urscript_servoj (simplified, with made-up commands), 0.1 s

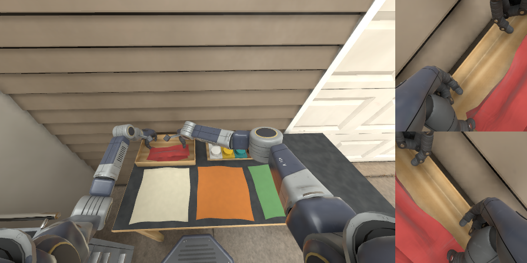R joints 0 73 -98 51 52 -45 50, 626 69 50, 0 0 -100, 94 33 0, 30, tips 15 16 124, 15 77 125, 7 44 74, -10 40 66, -21 39 59. L joints 33 42 -40 64 37 -63 -20, 630 250 48, 0 0 -100, -94 35 0, 30, tips 15 -16 125, 15 -78 125, 6 -44 74, -10 -40 66, -21 -39 60. Torso joints 610. Base. Camera 116 -2 673, 69 -3 -72, -4 -100 0
right: servoj([-0.0086, 1.2658, -1.7071, 0.8879, 0.9073, -0.7883, 0.8758])
right: rq_move(176)
right: set_thumb([0.015, 0.016, 0.124])
right: set_index([0.015, 0.077, 0.125])
right: set_middle([0.007, 0.044, 0.074])
right: set_ring([-0.010, 0.040, 0.066])
right: set_little([-0.021, 0.039, 0.059])
left: servoj([0.5779, 0.7287, -0.6915, 1.1247, 0.6522, -1.0918, -0.3508])
left: rq_move(176)
left: set_thumb([0.015, -0.016, 0.125])
left: set_index([0.015, -0.078, 0.125])
left: set_middle([0.006, -0.044, 0.074])
left: set_ring([-0.010, -0.040, 0.066])
left: set_little([-0.021, -0.039, 0.060])
set_torso([0.610])
set_base([0.000, 0.000, 0.0000])

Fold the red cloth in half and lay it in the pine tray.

right: servoj([-0.0008, 1.2896, -1.6892, 0.9074, 0.9241, -0.8176, 0.8597])
right: rq_move(177)
right: set_middle([0.007, 0.044, 0.073])
right: set_little([-0.022, 0.039, 0.059])
left: servoj([0.5745, 0.7512, -0.6844, 1.1419, 0.6547, -1.1277, -0.3340])
left: rq_move(175)
left: set_thumb([0.015, -0.016, 0.124])
left: set_middle([0.006, -0.044, 0.075])
left: set_ring([-0.010, -0.040, 0.065])
set_base([0.000, 0.000, -0.0001])
